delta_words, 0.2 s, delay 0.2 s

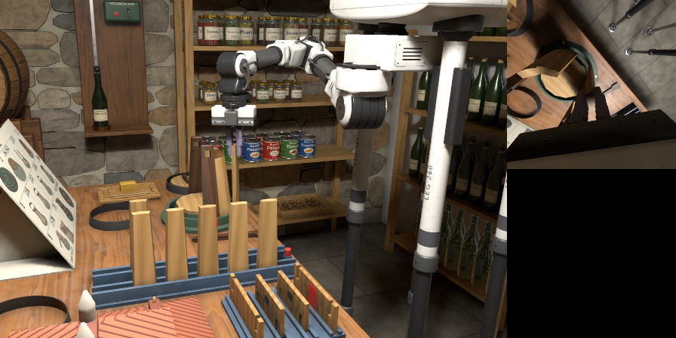R -44 306 1189, 3 100 0, 98 -3 -17, 12. Base. Camera 502, 0 29 96, 100 -2 0

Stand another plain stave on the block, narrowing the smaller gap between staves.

R left 17 down 19 away 3 tipright 3 close 12
